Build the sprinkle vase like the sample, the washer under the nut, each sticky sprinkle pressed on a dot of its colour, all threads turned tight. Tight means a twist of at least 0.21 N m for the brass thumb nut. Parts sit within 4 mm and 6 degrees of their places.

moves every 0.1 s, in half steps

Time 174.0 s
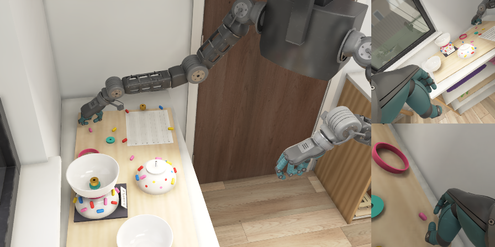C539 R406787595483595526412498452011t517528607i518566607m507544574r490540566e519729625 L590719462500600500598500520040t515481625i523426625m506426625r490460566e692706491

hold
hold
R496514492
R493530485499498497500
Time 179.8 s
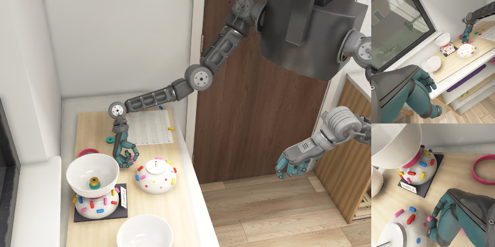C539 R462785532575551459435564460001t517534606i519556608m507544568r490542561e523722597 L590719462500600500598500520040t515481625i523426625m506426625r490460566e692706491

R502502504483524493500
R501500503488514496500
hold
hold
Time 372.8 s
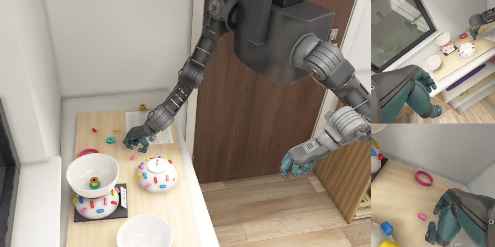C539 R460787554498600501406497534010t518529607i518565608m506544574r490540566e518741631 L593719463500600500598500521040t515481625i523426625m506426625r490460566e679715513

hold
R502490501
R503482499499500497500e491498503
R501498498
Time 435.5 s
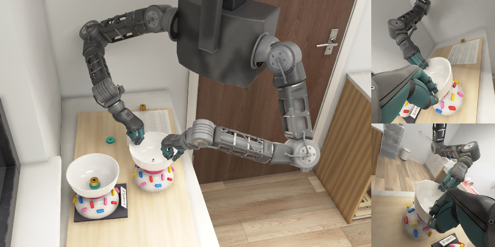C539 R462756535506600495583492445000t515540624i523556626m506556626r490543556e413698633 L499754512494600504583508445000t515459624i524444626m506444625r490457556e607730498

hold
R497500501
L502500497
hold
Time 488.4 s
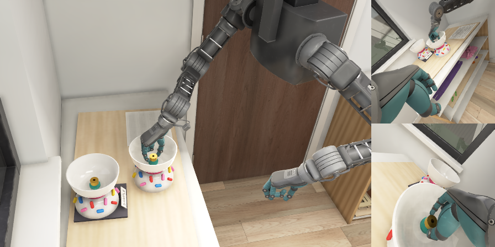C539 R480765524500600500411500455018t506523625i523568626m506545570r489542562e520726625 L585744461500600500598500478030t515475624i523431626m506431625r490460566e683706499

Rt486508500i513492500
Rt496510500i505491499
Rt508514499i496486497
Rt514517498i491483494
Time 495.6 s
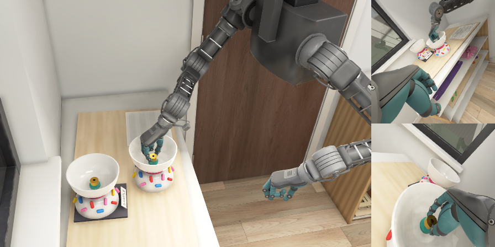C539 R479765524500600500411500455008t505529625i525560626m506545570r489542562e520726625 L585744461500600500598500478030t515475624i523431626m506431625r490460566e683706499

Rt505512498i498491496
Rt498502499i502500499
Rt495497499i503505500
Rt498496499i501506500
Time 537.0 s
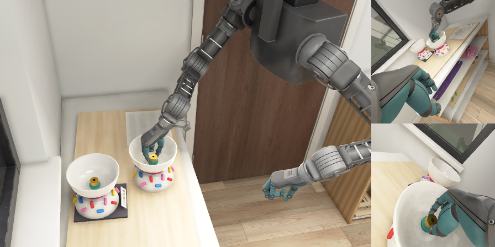C539 R480766524500600500411500455010t509529625i521564625m506545570r490541563e520726625 L585744461500600500598500478030t515475624i523431626m506431625r490460566e683706499

Rt513518494i495485495
hold
Rt503499499i497503500r500500501
Rt502497499i499505500
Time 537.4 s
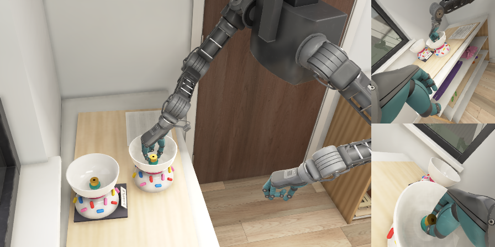C539 R480766524500600500411500455013t515527625i515566625m506545570r490541563e520726625 L585744461500600500598500478030t515475624i523431626m506431625r490460566e683706499

Rt501495499i499506500
Rt498496500i502504500
Rt490499500i508501500
Rt484504500i515496500
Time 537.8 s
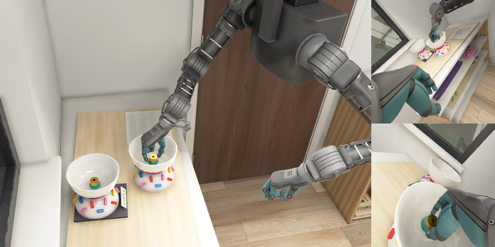C539 R480766524500600500411500455019t510523624i520571625m506545570r490541564e520726625 L585744461500600500598500478030t515475624i523431626m506431625r490460566e683706499

Rt483509500i516492500
Rt490510500i509491500
Rt501512500i499489498
Rt511516499i492485496
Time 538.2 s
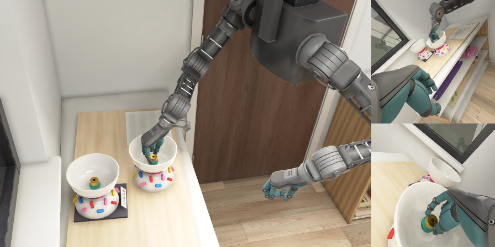C539 R480766524500600500411500455002t498534625i530559624m506545570r490541564e520726625 L585744461500600500598500478030t515475624i523431626m506431625r490460566e683706499

Rt514516498i491484495
R500500500t515510499i493489496
Rt515510499
Rt516511498i494489495
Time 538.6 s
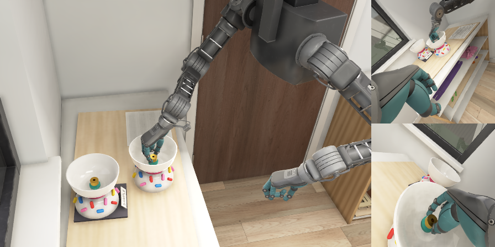C539 R480766524500600500411500455005t502533625i528560625m506545570r490541564e520726625 L585744461500600500598500478030t515475624i523431626m506431625r490460566e683706499

Rt515513496i493488494
Rt516514495i493487494
Rt515515494i493486494
Rt514517494i495485495
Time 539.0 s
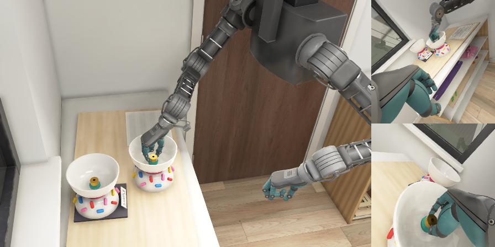C539 R480766524500600500411500455011t509528625i520564625m506545570r490541564e520726625 L585744461500600500598500478030t515475624i523431626m506431625r490460566e683706499

Rt512519494i496484495
hold
Rt504499500i498503500
Rt502496499i499506500
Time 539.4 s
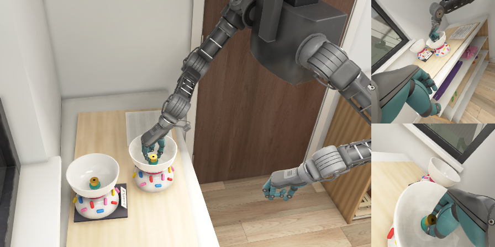C539 R480766524500600500411500455013t515527625i515566625m506545570r490541564e520726625 L585744461500600500598500478030t515475624i523431626m506431625r490460566e683706499

Rt500495500i500506500
Rt493497500i505503500
Rt486502500i513498500
Rt482507500i516493500
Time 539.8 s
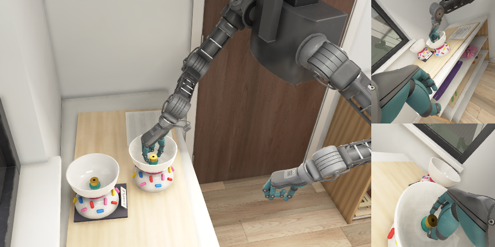C539 R480766524500600500411500455018t506524625i524570626m506545570r490541564e520726625 L585744461500600500598500478030t515475624i523431626m506431625r490460566e683706499

Rt487510500i512491500
Rt497511499i503490499
Rt508515499i495487497
Rt513517498i491484495
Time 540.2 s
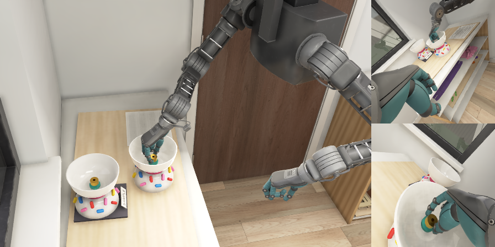C539 R480766524500600500411500455002t499535625i530560625m506545570r490541564e520726625 L585744461500600500598500478030t515475624i523431626m506431625r490460566e683706499

Rt516510500i493488496
Rt515510499
Rt515511498i493488495
Rt515512497
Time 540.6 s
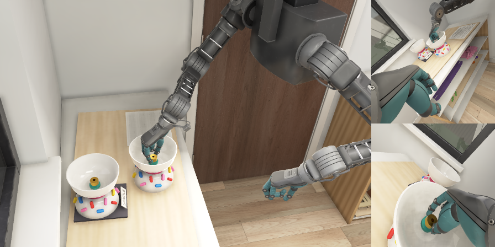C539 R480766524500600500411500455005t502533625i528561625m506545570r490541564e520726625 L585744461500600500598500478030t515475624i523431626m506431625r490460566e683706499

Rt515514496i492487494
Rt516515495i493486494
Rt515517494i493485494
Rt514519494i495484494
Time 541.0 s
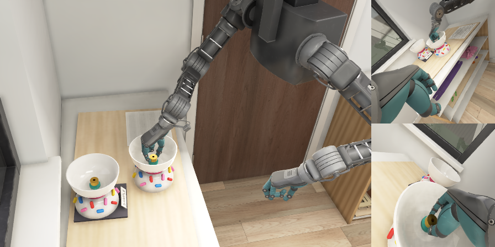C539 R480766524500600500411500455012t510527625i518565625m506545570r490541564e520726625 L585744461500600500598500478030t515475624i523431626m506431625r490460566e683706499

hold
Rt504500499i498502500
Rt502497499i499505500
Rt501496499i499506500
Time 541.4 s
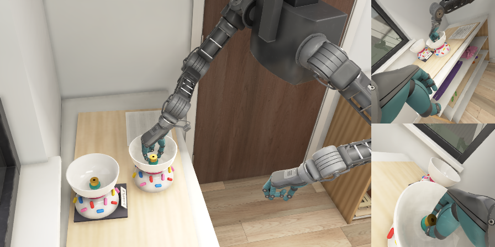C539 R480766524500600500411500455017t516525625i514569625m506545570r490541564e520726625 L585744461500600500598500478030t515475624i523431626m506431625r490460566e683706499

Rt497497500i503504500
Rt489500500i510500500
Rt483505500i516494500
Rt484509500i515491500
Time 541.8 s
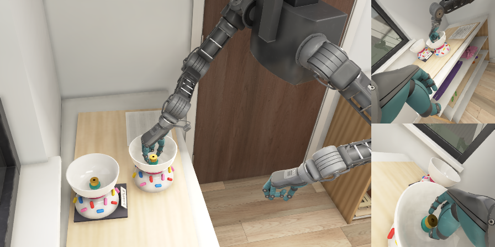C539 R480766524500600500411500455016t502526625i528568626m506545570r490541564e520726625 L585744461500600500598500478030t515475624i523431626m506431625r490460566e683706499

Rt492510500i507491500
Rt504513500i498488498
Rt513517498i492484495
Rt514516498i491484495
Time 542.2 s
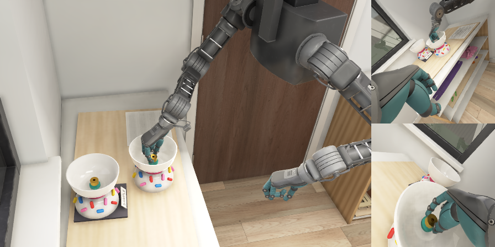C539 R480766524500600500411500455001t500536625i530559625m506545570r490541564e520726625 L585744461500600500598500478030t515475624i523431626m506431625r490460566e683706499

Rt516510499i493489496
Rt515509499i493488495
Rt515511497i493488494
Rt514513496i492488494
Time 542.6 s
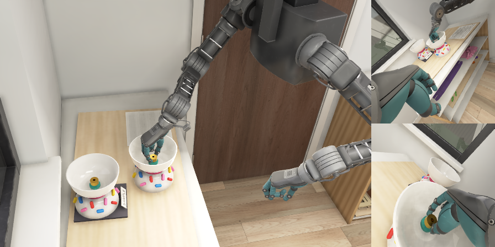C539 R480766524500600500411500455006t505532625i527561625m506545570r490541564e520726625 L585744461500600500598500478030t515475624i523431626m506431625r490460566e683706499

Rt514514495i492487494
Rt514516494i493486494
Rt513518494
Ri498484495
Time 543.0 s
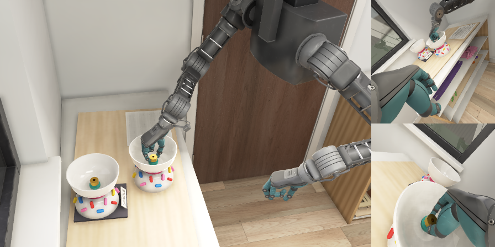C539 R480766524500600500411500455011t513528625i518565625m506545570r490541564e520726625 L585744461500600500598500478030t515475624i523431626m506431625r490460566e683706499

Rt508519494
Rt502497499i498504500
Rt501494499i498507500
Rt499495500i500506500
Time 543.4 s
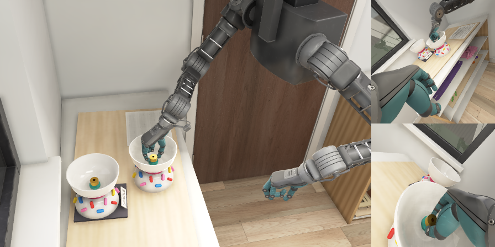C539 R480766524500600500411500455018t516525624i515570625m506545570r490541564e520726625 L585744461500600500598500478030t515475624i523431626m506431625r490460566e683706499

R500500500t492498500i507503500
R499502502t485503500i514497500
Rt483508500i516492500
Rt489509500i511491500
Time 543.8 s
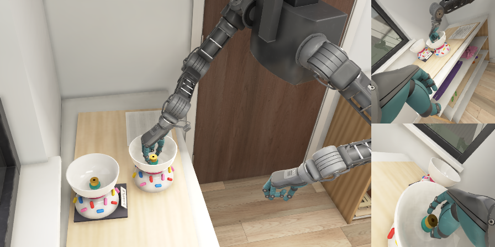C539 R480766524500600500411500455013t499527625i531566625m506545570r490541564e520726625 L585744461500600500598500478030t515475624i523431626m506431625r490460566e683706499

Rt499512500i501489499
Rt509515499i493486496
Rt514517498i491483495
Rt515510499i493488496
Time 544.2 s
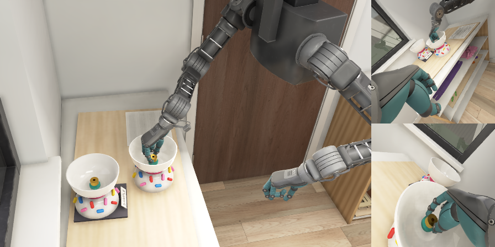C539 R480766524500600500411500455001t500535625i530559625m506545570r490541564e520726625 L585744461500600500598500478030t515475624i523431626m506431625r490460566e683706499

hold
Rt515510498i493489495
Rt515512496i493488494
Rt515514495i492488494
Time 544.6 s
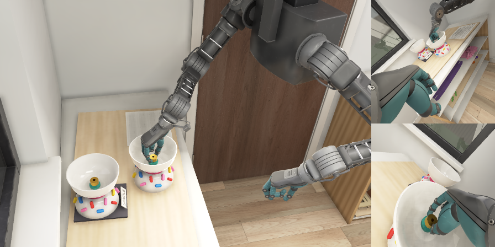C539 R480766524500600500411500455007t505531625i526562625m506545570r490541564e520726625 L585744461500600500598500478030t515475624i523431626m506431625r490460566e683706499

Rt515515495
Rt514517494i494485494
Ri496484495
Rt511519494
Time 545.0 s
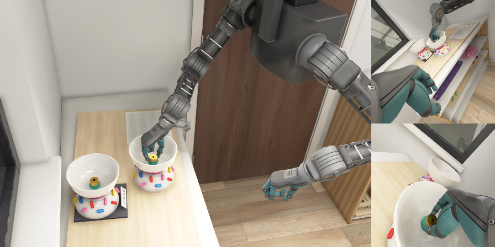C539 R480766524500600500411500455012t512528625i517565625m506545570r490541564e520726625 L585744461500600500598500478030t515475624i523431626m506431625r490460566e683706499

Rt504499499i498503500
Rt502496500i498506500
Rt500495500i499506500
Rt495497500i504504500
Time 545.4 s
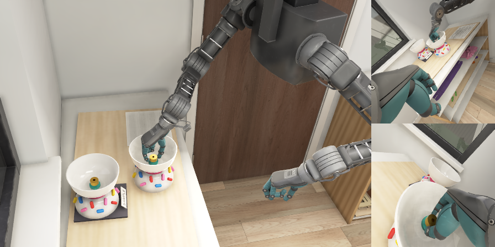C539 R480766524500600500411500455018t516524625i514570625m506545570r490541564e520726625 L585744461500600500598500478030t515475624i523431626m506431625r490460566e683706499

Rt487501500i511499500
Rt483506500i516494500
Rt485509500i514491500
Rt495510499i506490499
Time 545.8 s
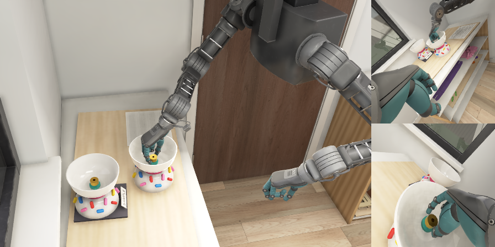C539 R480766524500600500411500455010t497529625i532565626m506545570r490541564e520726625 L585744461500600500598500478030t515475624i523431626m506431625r490460566e683706499

Rt506514499i496487497
Rt513517498i491484495
Rt515511500
Rt515510499i493488496
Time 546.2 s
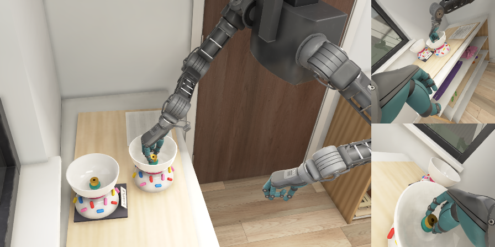C539 R480766524500600500411500455002t500534625i530559625m506545570r490541564e520726625 L585744461500600500598500478030t515475624i523431626m506431625r490460566e683706499

hold
Rt515511497i493488495
Rt515513496i492488494
Rt515514496
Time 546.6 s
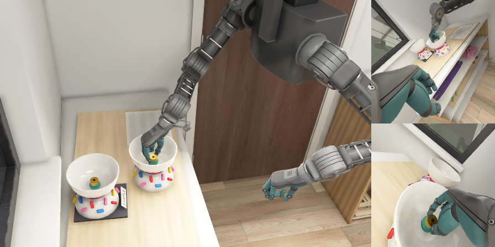C539 R480766524500600500411500455008t504531625i525563625m506545570r490541564e520726625 L585744461500600500598500478030t515475624i523431626m506431625r490460566e683706499

Rt515515495i493486494
Rt515517495i495485495
Ri496485495
Rt505499500i497503500
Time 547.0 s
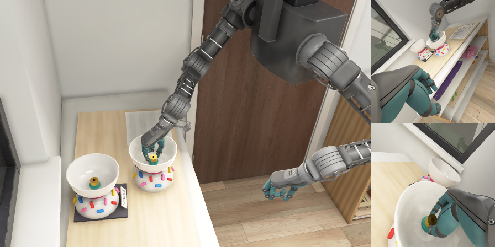C539 R480766524500600500411500455011t510528625i519565625m506545570r490541564e520726625 L585744461500600500598500478030t515475624i523431626m506431625r490460566e683706499

Rt503496500i499505500
Rt502495500i500506500
Rt498497500i502504500
Rt492500500i508500500
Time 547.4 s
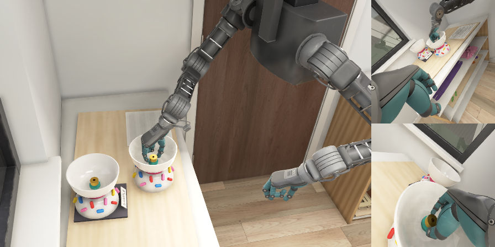C539 R480766524500600500411500455019t511524625i519571625m506545570r490541564e520726625 L585744461500600500598500478030t515475624i523431626m506431625r490460566e683706499

Rt487504500i513495500
Rt486508500i513492500
Rt492509499i507492499
Rt503512499i499489498
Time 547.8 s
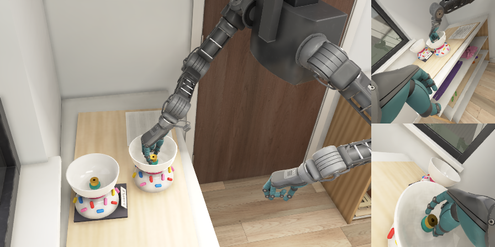C539 R480766524500600500411500455009t497530625i533564625m506545570r490541564e520726625 L585744461500600500598500478030t515475624i523431626m506431625r490460566e683706499

Rt511516499i492485496
Rt514516498i491484495
Rt515509500i493489497
hold
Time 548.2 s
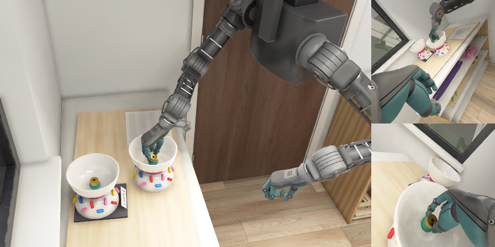C539 R480766524500600500411500455002t501535625i529559625m506545570r490541564e520726625 L585744461500600500598500478030t515475624i523431626m506431625r490460566e683706499

Rt514509499i494489496
Ri494489495
Rt514511498
Ri494489495
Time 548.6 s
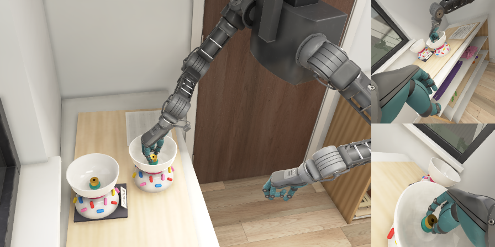C539 R480766524500600500411500455003t502534624i528560625m506545570r490541564e520726625 L585744461500600500598500478030t515475624i523431626m506431625r490460566e683706499

hold
hold
Rt514512498
Rt500497500i501504500
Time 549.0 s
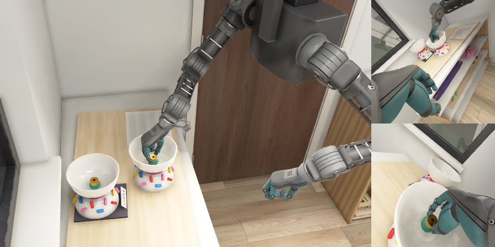C539 R480766524500600500411500455004t502533624i527561625m506545570r490541564e520726625 L585744461500600500598500478030t515475624i523431626m506431625r490460566e683706499

Rt498495500i503506500
Rt497495500
Rt497498500i504502500
Rt496501500i503499500
